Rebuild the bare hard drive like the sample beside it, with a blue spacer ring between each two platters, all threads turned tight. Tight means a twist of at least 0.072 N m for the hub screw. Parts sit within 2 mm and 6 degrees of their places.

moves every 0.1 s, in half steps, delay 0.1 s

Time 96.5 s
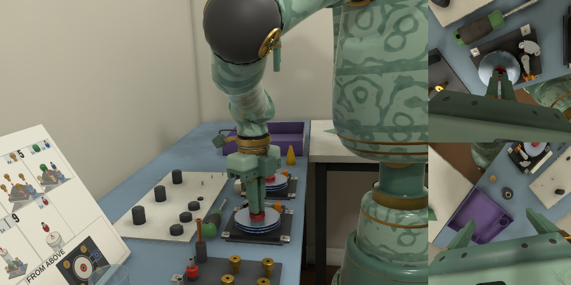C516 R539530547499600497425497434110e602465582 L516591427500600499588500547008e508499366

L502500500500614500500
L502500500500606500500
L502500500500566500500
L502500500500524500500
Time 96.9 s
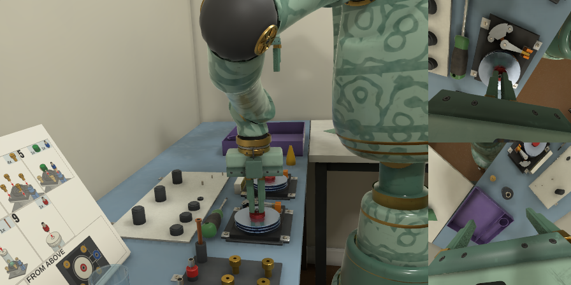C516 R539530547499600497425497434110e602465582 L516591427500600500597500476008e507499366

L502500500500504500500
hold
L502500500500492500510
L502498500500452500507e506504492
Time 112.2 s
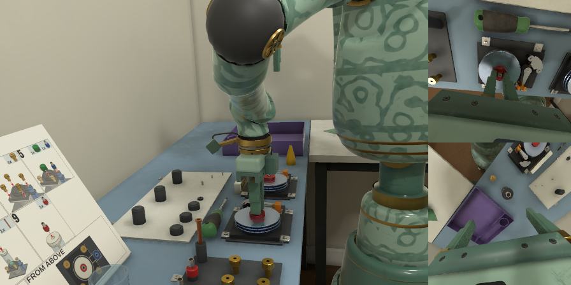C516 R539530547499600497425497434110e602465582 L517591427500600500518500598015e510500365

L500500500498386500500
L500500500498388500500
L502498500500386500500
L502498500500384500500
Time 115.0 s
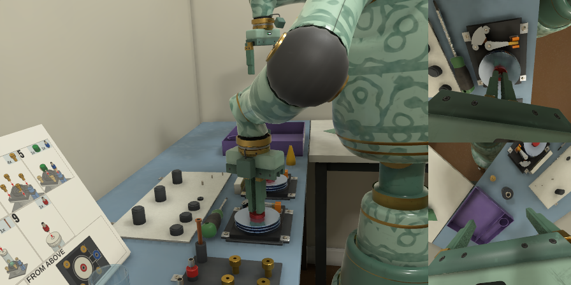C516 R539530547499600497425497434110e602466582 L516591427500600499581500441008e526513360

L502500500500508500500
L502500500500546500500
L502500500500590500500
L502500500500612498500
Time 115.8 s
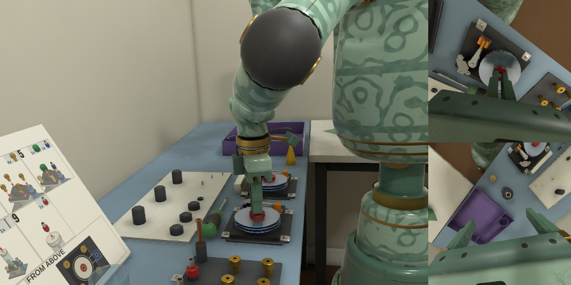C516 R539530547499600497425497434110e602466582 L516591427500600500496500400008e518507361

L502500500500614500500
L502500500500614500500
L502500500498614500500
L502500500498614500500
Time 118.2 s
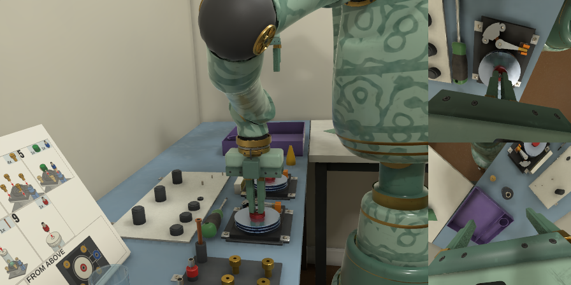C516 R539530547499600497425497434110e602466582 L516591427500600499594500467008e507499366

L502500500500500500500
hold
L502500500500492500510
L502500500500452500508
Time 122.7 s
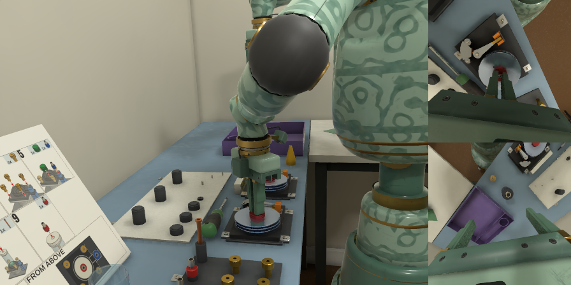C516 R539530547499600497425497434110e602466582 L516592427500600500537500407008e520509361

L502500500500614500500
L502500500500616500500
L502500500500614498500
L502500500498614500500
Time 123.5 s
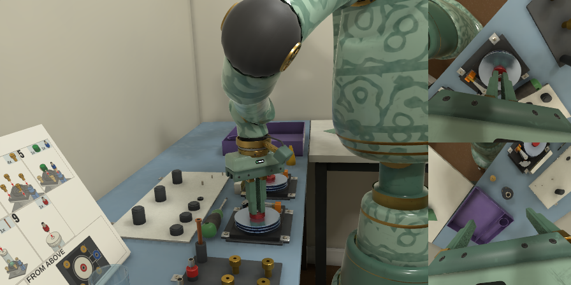C516 R539530547499600497425497434110e602465582 L516592427500600500401500487008e513503363

L502500500500614500500
L502500500500614500500
L502498500500614500500
L502500500500614500500
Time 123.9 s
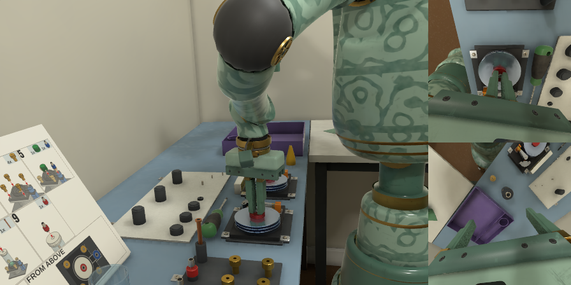C516 R539530547499600497425497434110e602465582 L516592427500600500418500558008e511502364

L502500500500614500500
L502500500500614500500
L502498500500614500500
L502500500500614500500
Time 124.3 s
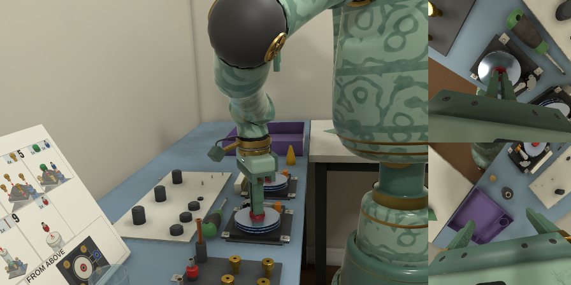C516 R539530547499600497425497434110e602465582 L516592427500600500490500600008e510501365

L502500500500614500500
L502500500500616500500
L502500500500614500500
L502500500500614500500
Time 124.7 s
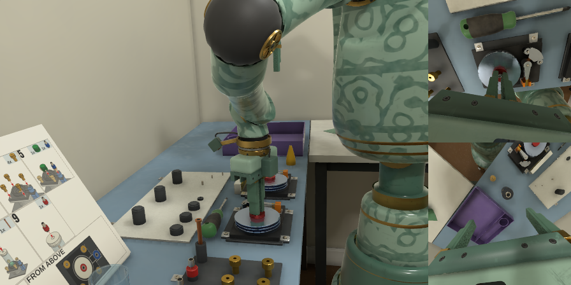C516 R539530547499600497425497434110e602465582 L516592427500600499569501572008e508500366

L502500500500614500500
L502500500500614498500
L502500500500606498500
L502500500500566500500
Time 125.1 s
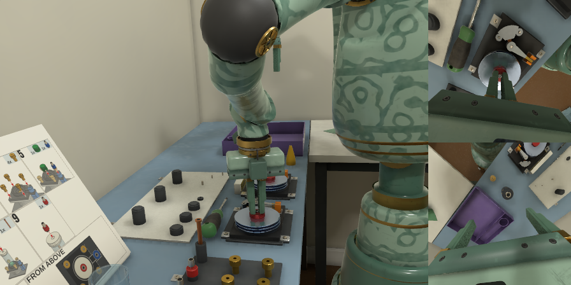C516 R539530547499600497425497434110e602465582 L516592427500600499599500485008e507499366

L502500500500524500500
hold
hold
L502498500500452498510
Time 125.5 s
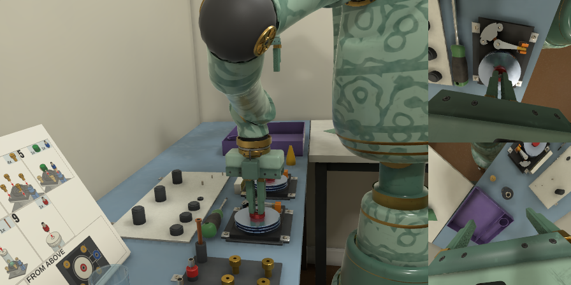C516 R539530547499600497425497434110e602465582 L516592427500600499594500466008e507499366

L502498500501404498507
L502498500500386500500
L500498500500386500500
L500500500500386500500
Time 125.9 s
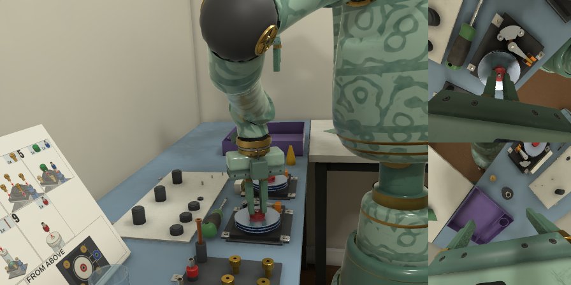C516 R539530547499600497425497434110e602465582 L517592427501600500598500521015e508499366

L500500500498386500500e508508492
L500500500498386500500
L500498500500386500500
L500498500500386500500
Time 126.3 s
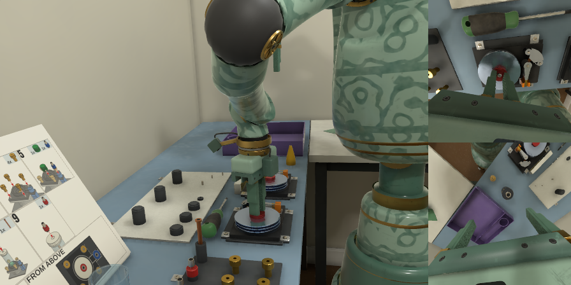C516 R539530547499600497425497434110e602466582 L517592427501600500548500588015e509500365

L500500500500386500500
L502500500498386500500
L500500500498384500500
L502500500500386500500
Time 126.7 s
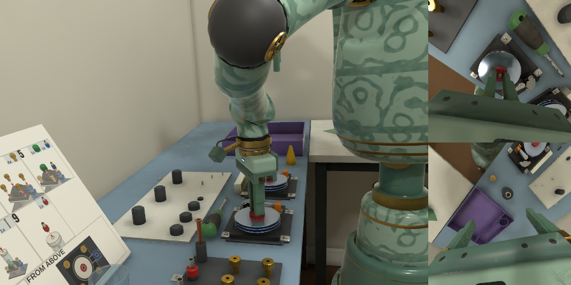C516 R539530547499600497425497434110e602466582 L517591427500600500465500594015e510501365

L500500500500386500500
L500498500500386500500
L500498500500386500500
L502500500500386500500e513510493
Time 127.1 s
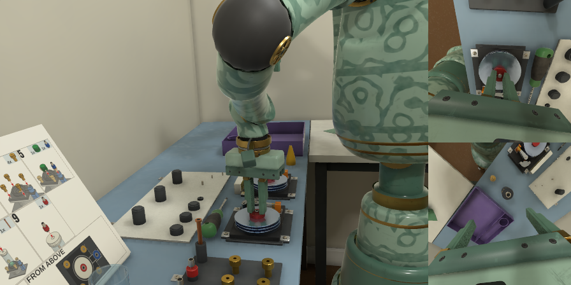C516 R539530547499600497425497434110e602466582 L516591427500600500406500534015e511502364

L502500500500386500500
L502500500500386498500
L500500500500386500500
L500500500498388500500
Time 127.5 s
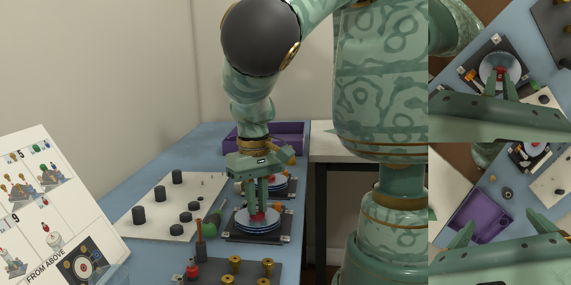C516 R539530547499600497425497434110e602466582 L517592427501600500418500442015e514504363

L500498500500388500500
L500500500500384500500e517512494
L502500500500384500500
L500500500500386500500
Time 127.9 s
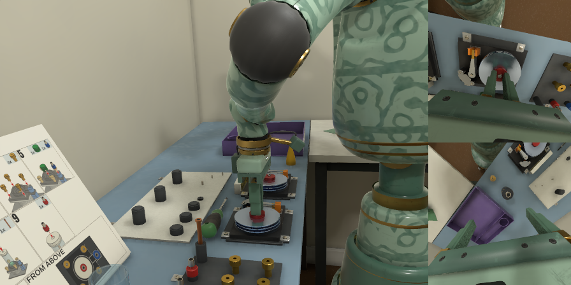C516 R539530547499600497425497434110e602465582 L517592427500600500491500400015e518507361

L500500500500388500500e527520492
L500500498500386500500
L501500498500394500500
L502500500500432500500
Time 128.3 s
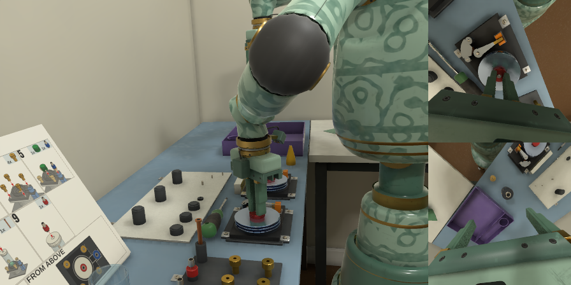C516 R539530547499600497425497434110e602466582 L517592427500600500560500420015e522510360

hold
hold
hold
L500500500500500500485
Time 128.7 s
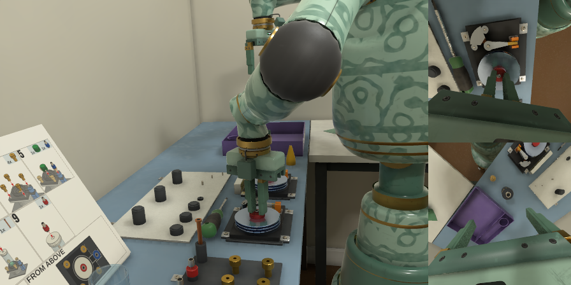C516 R539530547499600497425497434110e602466582 L517592427500600500581500442015e524512360

hold
hold
hold
L502500500500504500500
L502500500500538500500
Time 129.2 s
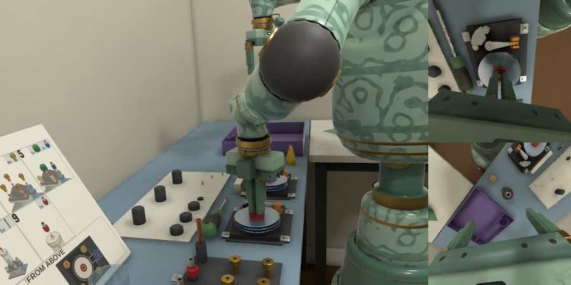C516 R539530547499600497425497434110e602466582 L516592427500600500581500442008e524512360

L502500500500582500500
L502500500500606500500
L502500500500612500500
L502500500500612500500
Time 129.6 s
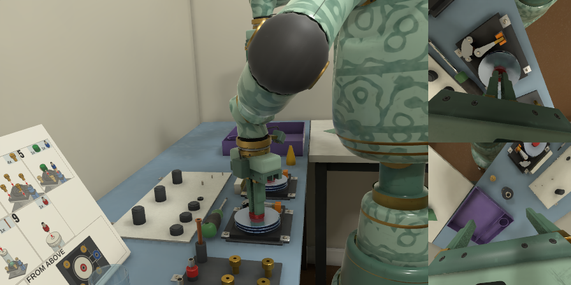C516 R539530547499600497425497434110e602466582 L516592427500600500533500406008e519508361

L502500500500614500500
L502500500500612500500
L502500500500612500500
L502500500500612500500
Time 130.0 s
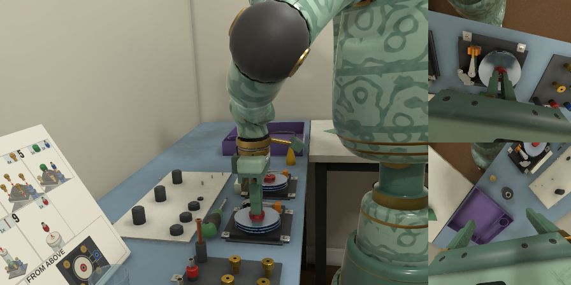C516 R539530547499600497425497434110e602466582 L516592427500600500460500408008e515505362

L502500500500612500500
L502500500500612500500
L502500500500614500500
L502500500500614500500
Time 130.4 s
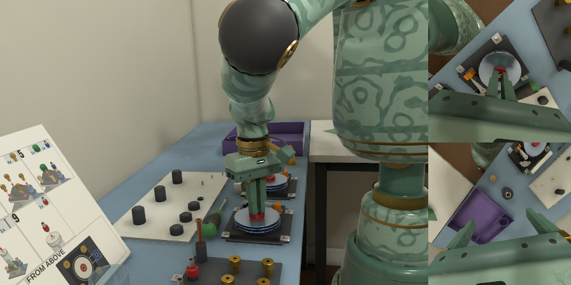C516 R539530547499600497425497434110e602466582 L516592427500600500402500478008e512502364

L502500500500612500500
L502500500500612500500
L502500500500614500500
L502500500500612500500
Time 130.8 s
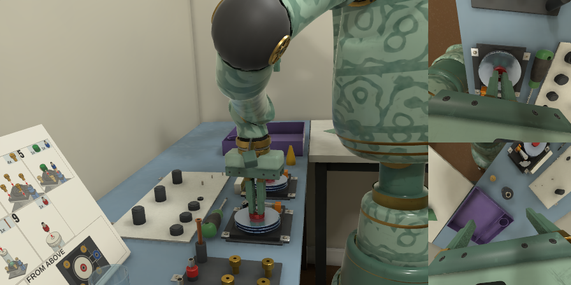C516 R539530547499600497425497434110e602466582 L516592427500600500414500550008e511502364

L502500500500612500500
L502500500500612500500
L502500500500610500500
L502500500500574500500
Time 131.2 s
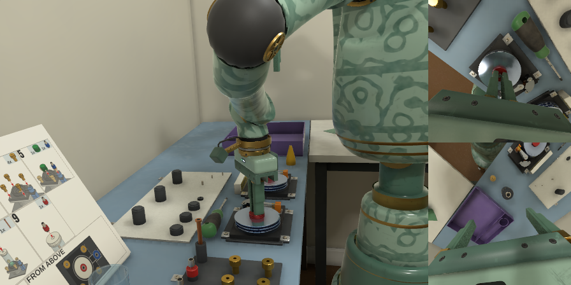C516 R539530547499600497425497434110e602466582 L517592427500600499490501599008e509501365

L500500500500530500500
hold
hold
hold
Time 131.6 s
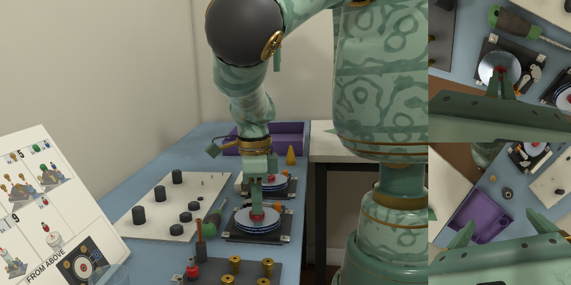C516 R539530547499600497425497434110e602466582 L517592427500600499513501599008e509500365

L500500500
L500500500500500500534
hold
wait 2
L500496500
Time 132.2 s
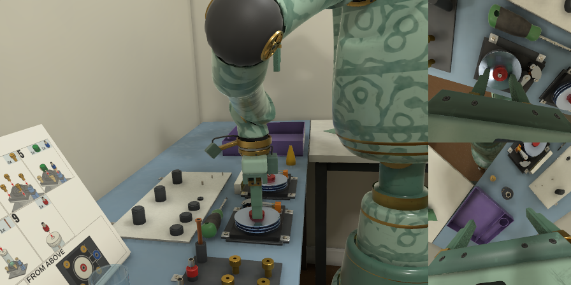C516 R539530547499600497425497434110e602466582 L517592427500600499513501599042e509500365

L500486498500498500500
L492480500500486500500
L475482500500458500500
L459486499500432500500
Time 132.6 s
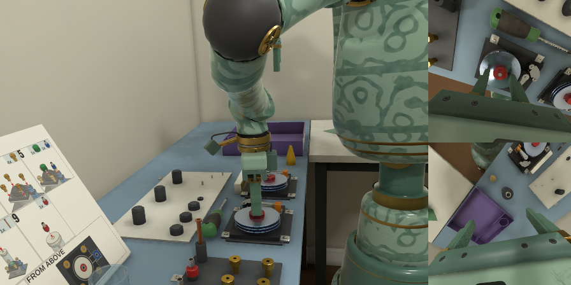C516 R539530547499600497425497434110e602466582 L516589427500600499509501600042e508498365

L452492499500418500500
L451496499500414500500
L449498500500414500500
L449500500500414500500
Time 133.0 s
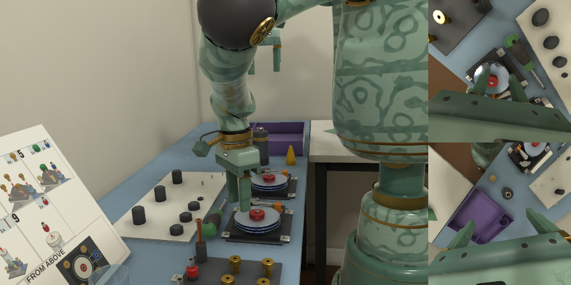C516 R539530547499600497425497434110e602466582 L506588427500600500453501588042e507495365

L449500500500412500500
L454498498500420500500
L463498498500434502500e502508501
L473500500500454502500
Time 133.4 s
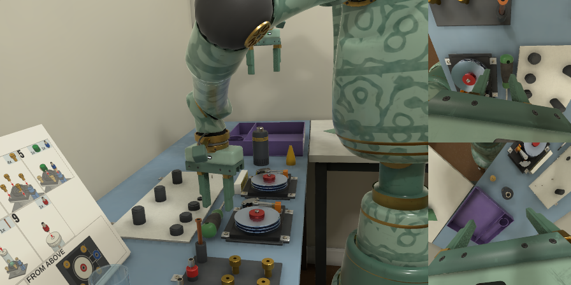C516 R539530547499600497425497434110e602465582 L494587427500600500407500537042e506496366

L489500498500478500500
hold
hold
hold
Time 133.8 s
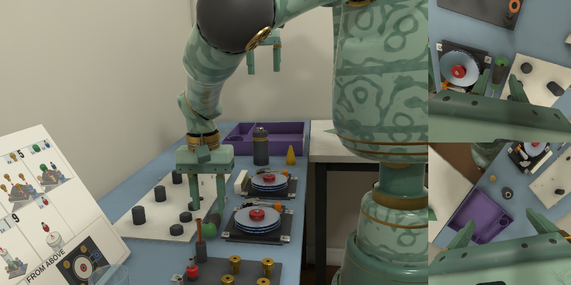C516 R539530547499600497425497434110e602465582 L492588427500600500403500523042e507496366

L498500500
B499499500
L496500501 B498499500
L494498501 B496499500
L492498502 B495498500
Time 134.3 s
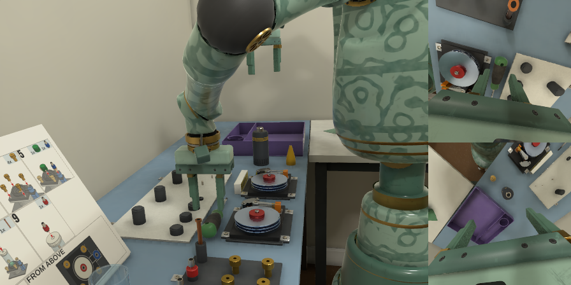C516 R540530547499600497425497434110e603465582 L491588427500600500403500523042e507497366

L490498502 B495497500
L489498505 B494497500
L485500506 B493497500
L482500504 B492497500
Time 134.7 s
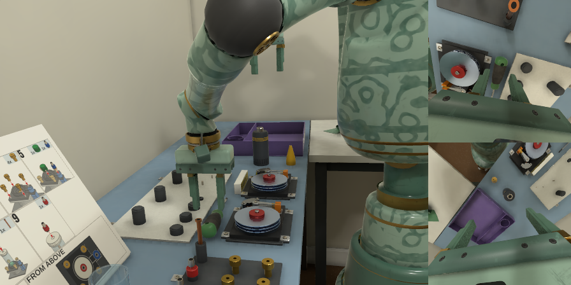C516 R542530546499600497425497434110e605465581 L491588427500600500403500523042e509498366

L482498504 B491496500
L481498505 B491495500
L479498507 B490495500
L477500507 B489495500
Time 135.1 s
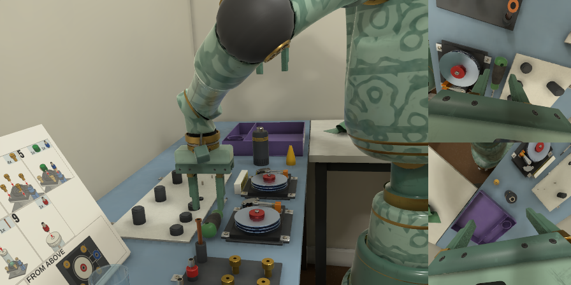C516 R546530545499600497425497434110e609465580 L491588427500600500403500523042e513500366

L477500505 B488495500
L474498504 B487494500
L475498506 B487494500
L473500508 B487494500
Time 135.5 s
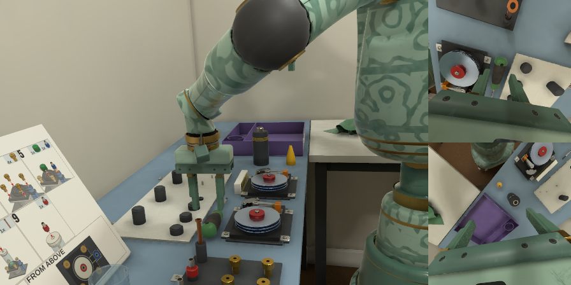C516 R551530543499600497425497434110e615465578 L491588426500600500403500523042e518503366

L471500509 B486494500
L469500509 B485493500
L469498507 B485493500
L471498509 B485493500
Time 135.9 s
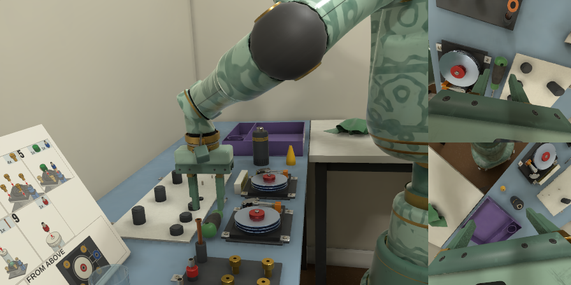C516 R559530541499600497425497434110e623465576 L491588426500600500403500523042e525507368

L467498510 B485493500
L467500510 B485493500
L467500508 B485493500
L469498507 B484493500
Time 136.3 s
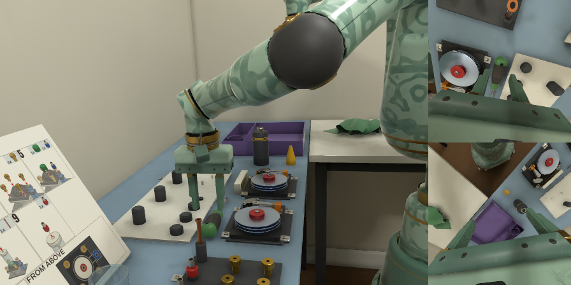C516 R565530540499600497425497434110e628465574 L491588426500600500403500523042e529510370

L469498507 B484493500
L469500509 B485493500
L467500510 B485493500
L467498510 B485493500
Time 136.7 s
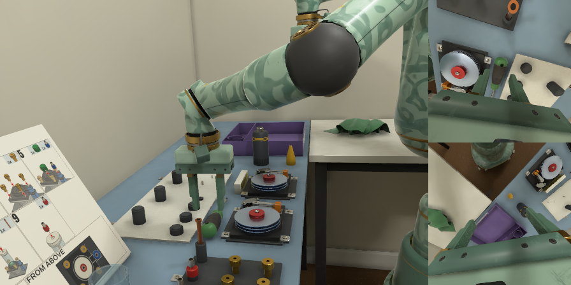C516 R572530537499600497425497434110e635465572 L491588426500600500403500523042e535513372

L471498507 B485493500
L471498507 B485493500
L471498509 B486494500
L473500508 B487494500
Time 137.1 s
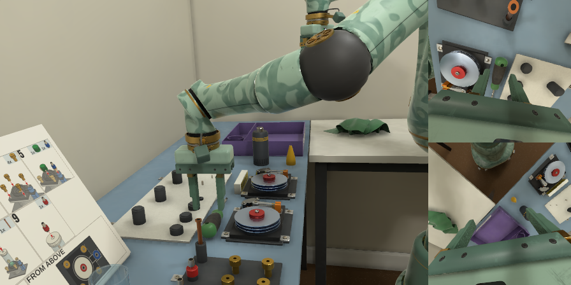C516 R579530536499600497425497434110e642465570 L491588426500600500403500523042e540515376

L473500506 B487494500
L473498506 B487494500
L477498507 B488495500
L479500505 B489495500
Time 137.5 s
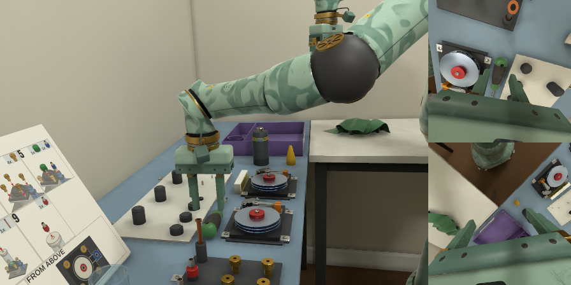C516 R585530534499600497425497434110e648465569 L491588426500600500403500523042e544516379

L477500505 B490495500
L481498506 B491495500
L483498506 B491496500
L484500504 B492497500
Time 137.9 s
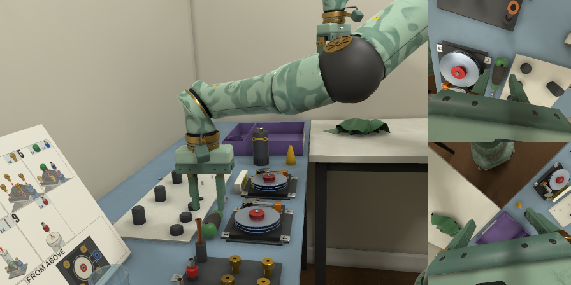C516 R590530533499600497425497434110e653465568 L491588426500600499403500523042e547517383

L486498503 B493497500
L486500503 B494497500
L489500505 B495497500
L493498504 B496498500
